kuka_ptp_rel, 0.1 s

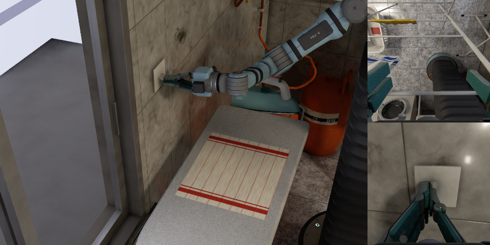R joints 24 45 72 -37 -79 -13, 377 -711 1190, 0 -99 -14, -1 -14 99, 0. L joints 101 0 14 0 -115 0, 549 221 1292, 0 -1 -100, 0 -100 1, 120. Torso joints 499. Camera 1605 -142 2008, -74 -32 -59, -38 93 -2

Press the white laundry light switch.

R: PTP_REL {A1 -0.57, A2 0.52, A3 2.04, A4 0.63, A5 -1.42, A6 -0.69}
L: PTP_REL {A1 0.91, A2 -0.54, A3 -1.81, A4 -0.15, A5 0.91, A6 0.46}
